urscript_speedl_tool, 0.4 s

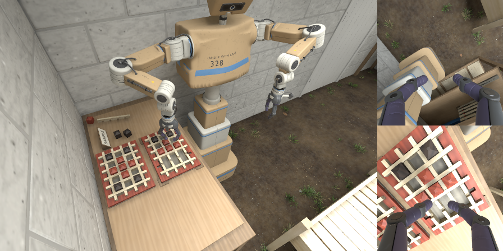R -86 781 642, 1 100 0, 99 -1 -15, 27, tips 0 -22 146, 0 22 147. L 464 741 804, 0 100 0, -2 0 -100, 45, tips 0 31 146, 0 -31 146. Base. Camera 1718, 1 73 69, 100 -1 0

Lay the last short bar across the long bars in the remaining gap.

speedl(in_tool([0.069, -0.220, 0.023, -0.01, 0.07, 0.56]), a=5) # right
rq_move(222) # right
set_thumb([0.000, 0.002, 0.001]) # right
set_index([0.000, 0.000, 0.000]) # right
speedl(in_tool([-0.001, 0.000, 0.000, 0.00, 0.00, 0.00]), a=5) # left
rq_move(164) # left
set_thumb([0.000, 0.000, 0.000]) # left
set_index([0.000, 0.000, 0.000]) # left
set_base([0.000, 0.000, 0.000])
